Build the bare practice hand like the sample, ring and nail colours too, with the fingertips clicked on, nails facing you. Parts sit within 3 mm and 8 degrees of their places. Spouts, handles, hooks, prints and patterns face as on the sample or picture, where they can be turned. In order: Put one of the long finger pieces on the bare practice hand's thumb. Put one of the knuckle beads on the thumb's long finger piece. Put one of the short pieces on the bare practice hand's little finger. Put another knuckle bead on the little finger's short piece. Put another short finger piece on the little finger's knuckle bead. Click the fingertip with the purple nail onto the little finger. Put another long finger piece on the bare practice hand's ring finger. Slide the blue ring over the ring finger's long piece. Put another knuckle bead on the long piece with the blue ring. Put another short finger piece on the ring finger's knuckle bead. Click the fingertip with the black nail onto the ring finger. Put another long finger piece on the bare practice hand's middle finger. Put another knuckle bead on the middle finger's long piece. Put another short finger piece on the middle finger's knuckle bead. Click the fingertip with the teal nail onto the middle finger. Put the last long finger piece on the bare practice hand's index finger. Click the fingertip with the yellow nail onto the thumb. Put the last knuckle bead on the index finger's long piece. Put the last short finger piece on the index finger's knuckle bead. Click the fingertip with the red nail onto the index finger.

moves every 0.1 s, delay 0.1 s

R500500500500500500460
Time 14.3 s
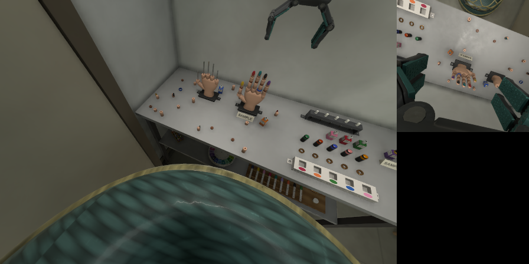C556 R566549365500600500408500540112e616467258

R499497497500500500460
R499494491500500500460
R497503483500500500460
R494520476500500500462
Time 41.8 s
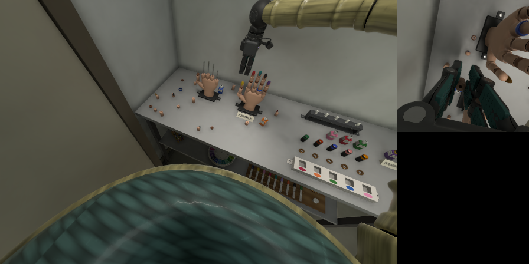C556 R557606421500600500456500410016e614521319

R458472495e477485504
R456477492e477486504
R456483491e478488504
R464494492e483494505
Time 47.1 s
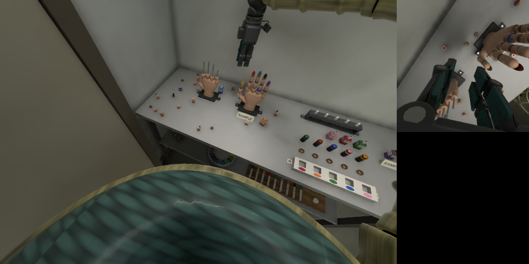C556 R555594419499600498498498400035e615519317

R535506497500482501500
R530514495500482500500
R523522494500482500500e519517494
R517529494500482501500
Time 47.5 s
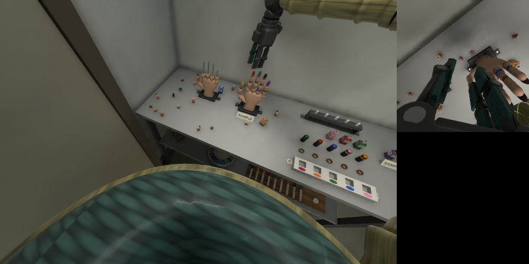C556 R570597418498600498526499403035e625524313

R512535494499481501500
R508535496500482501500
R503536496500482501500e509522502
R503536497500482501500e508524503
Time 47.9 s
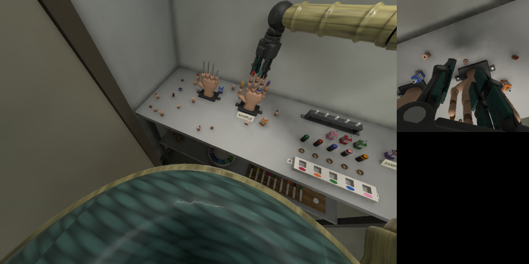C556 R576611415498600497551499414035e631532312

R503537498500482501500e506523504
R502535498500482501500e504521504
R500531498500485501500e503520504
R500525499500488500500e502516503
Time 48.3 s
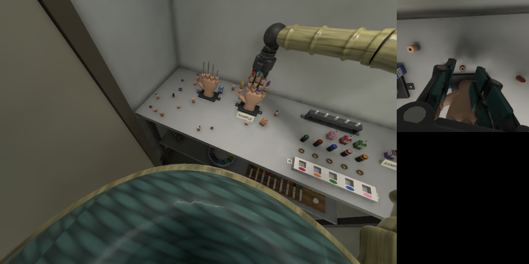C556 R577627414497600496573499432035e634542313

R500520500500492500500
R499516500
R499511500
hold
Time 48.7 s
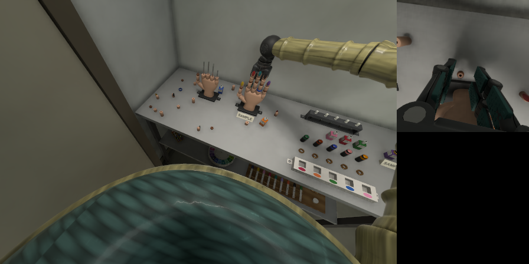C556 R577637414497600495581499441035e634548315

hold
hold
hold
R500505500
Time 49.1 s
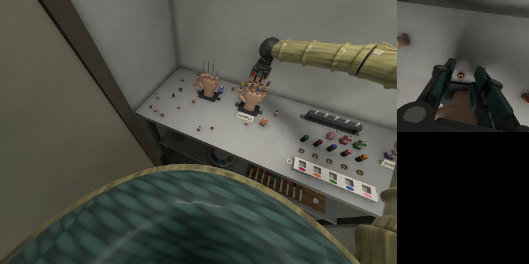C556 R577638414497600496581500441035e634549315

R500511499
R500517499
R500519499e502511500
R500517500e501511501
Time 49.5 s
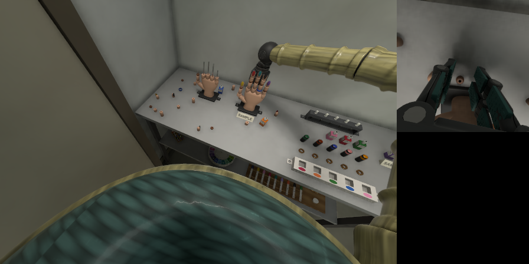C556 R577642414497600495581499441035e634550315

R500512500e501507500
R500506500
hold
hold
